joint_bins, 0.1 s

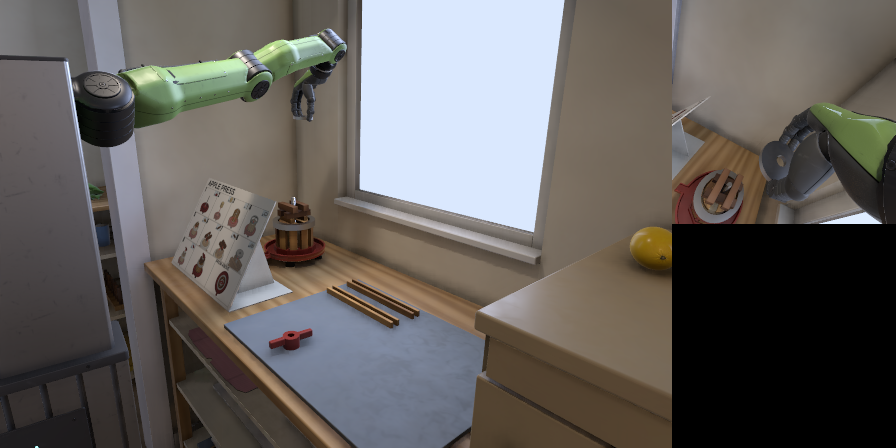R joints -46 112 3 87 111, 373 -735 466, 11 -1 -99, 99 1 11, 53, tips 16 16 124, 23 84 125, 6 83 125, -10 43 56. Torso joints 758. Camera -822 -81 529, 81 -52 -28, -54 -84 0

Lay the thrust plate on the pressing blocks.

128 128 128 128 128 101 128 128 128 128 128 128 128 128 128 128 128 128 128
